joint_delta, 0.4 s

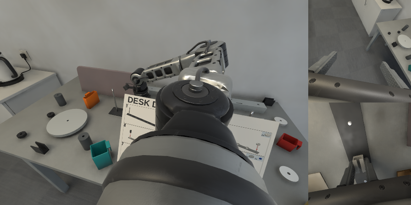R joints 90 104 -114 97 -94 66 -5, 255 -564 783, -1 -1 -100, -2 -100 1, 23. L joints 151 70 -129 116 -75 55 14, 471 249 1126, 62 -36 -70, -50 -87 0, 110. Torso joints 366. Base. Head -75 38. Camera 63 -83 1252, 20 -76 -62, -97 -26 0

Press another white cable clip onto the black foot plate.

R503489475488502476499492 L500498501499501500500500 B500500500
